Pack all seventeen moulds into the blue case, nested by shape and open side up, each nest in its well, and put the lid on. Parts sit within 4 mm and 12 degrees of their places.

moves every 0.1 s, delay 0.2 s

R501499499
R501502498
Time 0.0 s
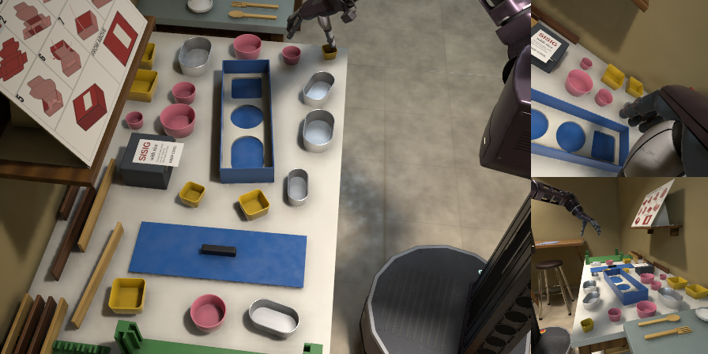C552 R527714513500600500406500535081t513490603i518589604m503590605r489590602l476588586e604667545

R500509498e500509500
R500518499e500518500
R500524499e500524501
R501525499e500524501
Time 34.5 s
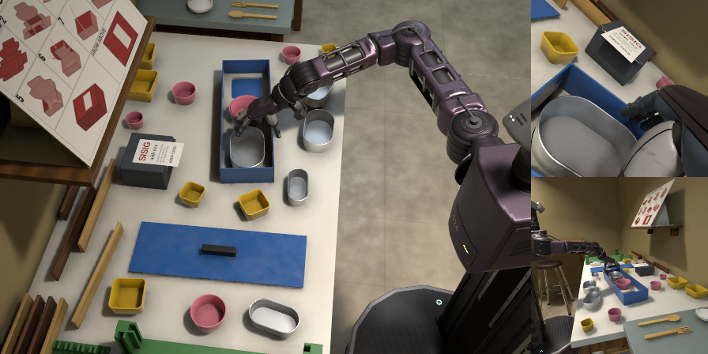C552 R502777500493600494400493504081t513487602i517591604m503593604r489593601l477588585e594724523

R547503517502505499500e547494501
R544504516501504499500e545495498
R539507514501504500500
R532509511501504499500
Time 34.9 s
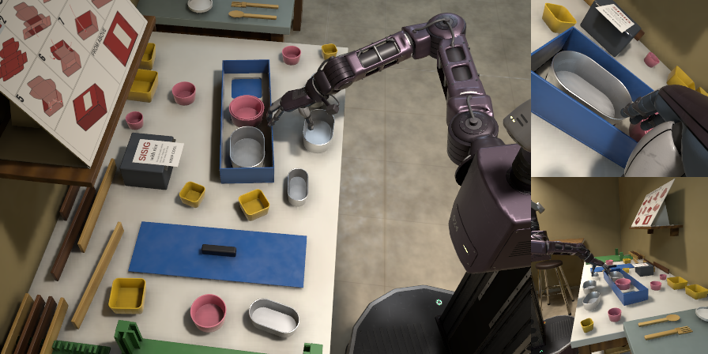C552 R522778508492600497401493511081t513487602i517591604m503593604r489593601l477588585e614721524

R525508509501502499500
R517506506501501499500
R511504504501501500500
R506502501l500502499
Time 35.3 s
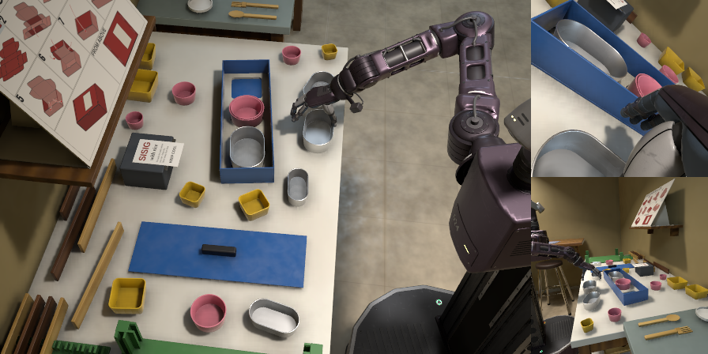C552 R535781513493600499401493515081t513487602i517591604m503593604r489593601l477589585e625718522

R502501500
hold
hold
hold
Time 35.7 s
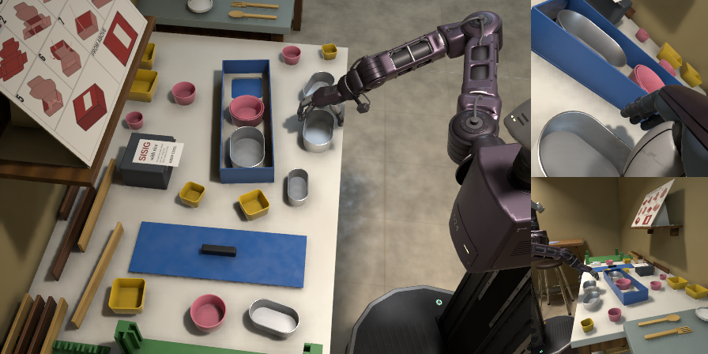C552 R537782514492600499401493515081t513487602i517591604m503593604r489593601l477590584e626718521

hold
hold
hold
R499500498
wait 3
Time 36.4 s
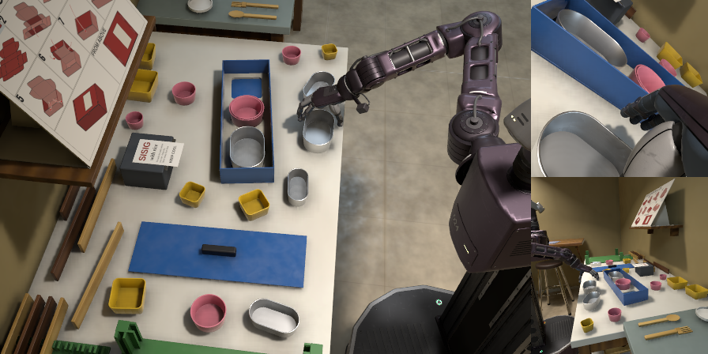C552 R537782514493600499401493515081t513487602i517591604m503593604r489593601l477590584e626718522

R500505499
R500511499500501499500
R499514499
R499514499
R499511499
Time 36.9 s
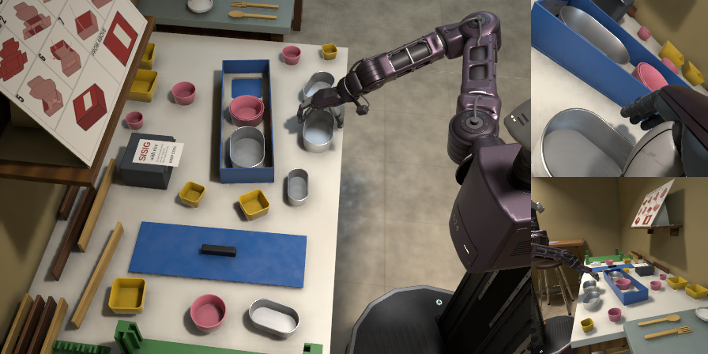C552 R537785514493600499401494516081t513487602i517591604m503593604r489593601l477590584e625719522

R500507499
R500503499
hold
hold
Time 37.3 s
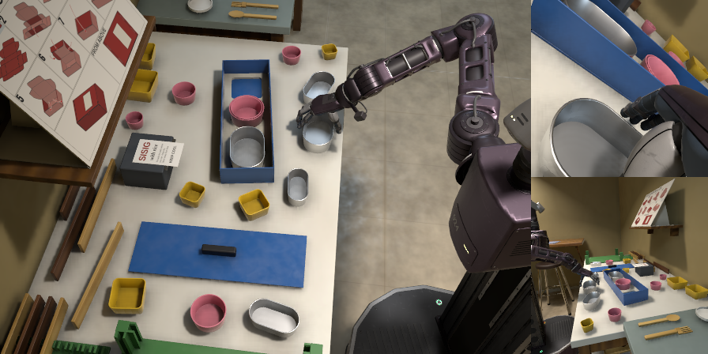C552 R537789514493600499402494516081t513487602i517591604m503593604r489593601l477590584e624720522

Rt500510503i500487502m500487501r500488502l500489506
R500501499t500511503
Rm500488500r500489501
Rt500495499i500501500m500497500r500494500l500496502
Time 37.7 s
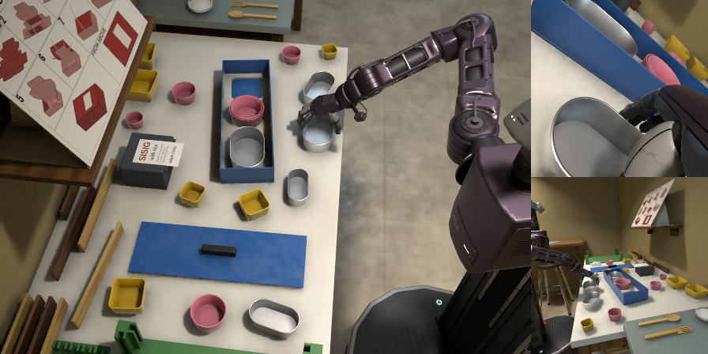C552 R537789514493600499402494516078t513492603i517582605m503583605r489584602l477582589e623720522

Rt500505501i500496501m500499500r501500500
R499499499t500518503i500490502m500498501r500499500
R498495498t500527503i500486502m500496501r500498500
R495490497501499500500m500495500
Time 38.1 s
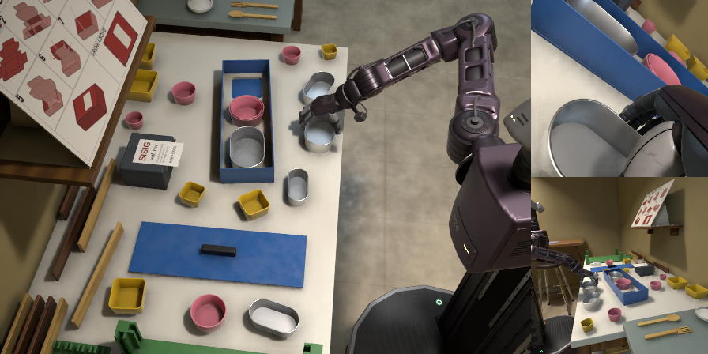C552 R537789514493600499402494516077t513492603i517581606m503581605r489582602l477578590e623720522

R487482494501498500500t501528503i500480499m500489499l500495501
R479475491500498500500r500496501
R470470488500497500500e479503504
R464468485500496499500t500529503i499483500
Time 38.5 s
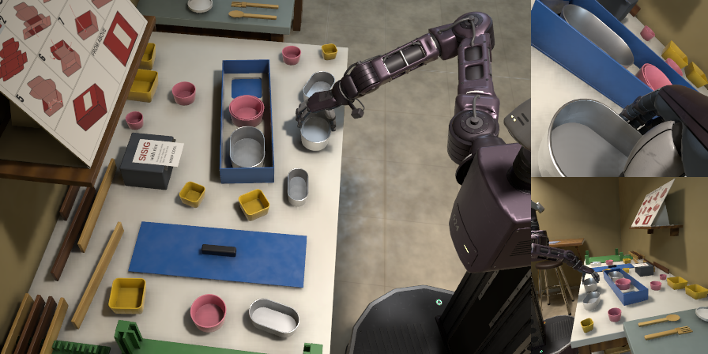C552 R532782512493600499401494514075t513492604i518580605m503580605r489581602l477574592e620719523

R459472483500496500500
R458479482500496500500
R455488482501495500500
R453494481501494500500r501498500
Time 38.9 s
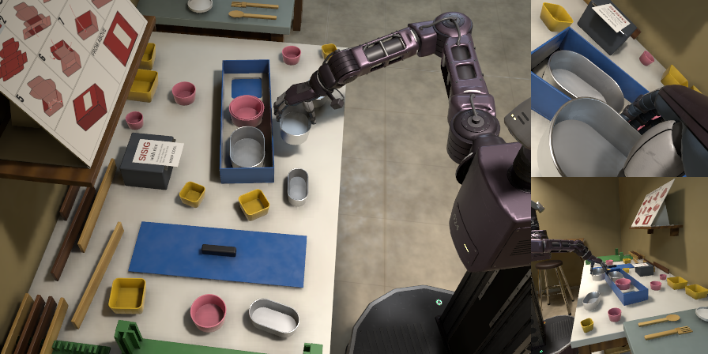C552 R516771505494600499401494508076t513492604i517580605m503580605r489581602l477573592e605721524

R456499482500495500500
R461501483500496500500
R469503487501497500500
R476505490501498500500
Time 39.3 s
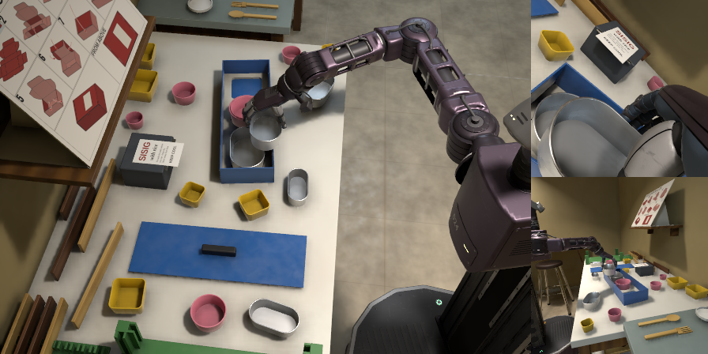C552 R497770498495600499400495501076t513492604i517580605m503580605r490581602l477573592e586724522

R485505493500498500500t499528503i500483501m501491500
R492503496
R497501498
hold
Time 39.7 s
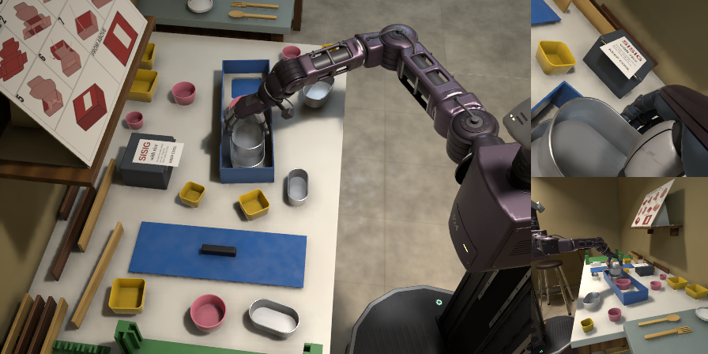C552 R489772495496600499400496498076t513492604i517580605m504581605r490582602l477573592e578726519

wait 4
R501499499
hold
hold
R501505499
R500511498501500500500
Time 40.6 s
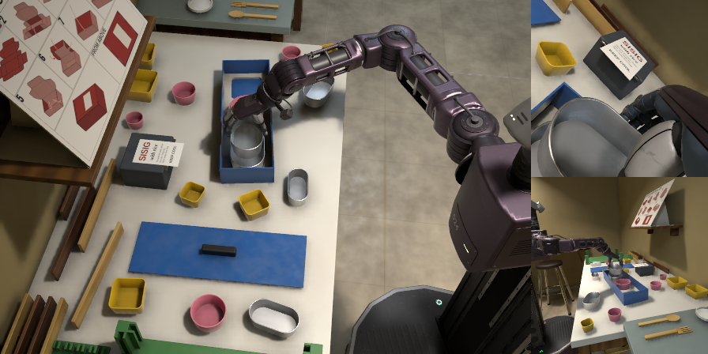C552 R489772495496600499400496498076t512492604i518580605m504581605r490582602l477573592e578726519

R500516498
R500518499
R499517500
R499514501
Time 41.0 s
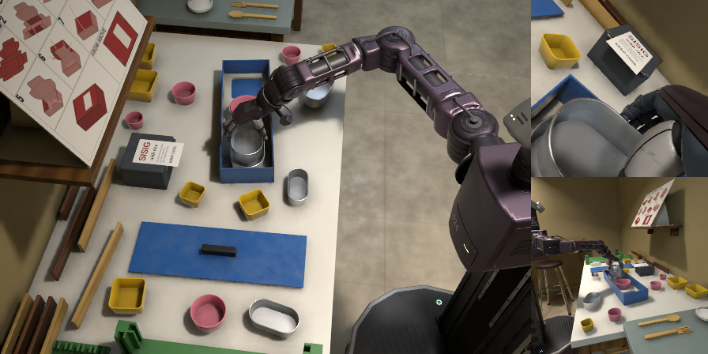C552 R489779495496600500400496498076t512492604i518580605m504581605r490582602l477573592e577727518

R499510501
R500505501
R500501500t501527503i500482500r499497500
hold
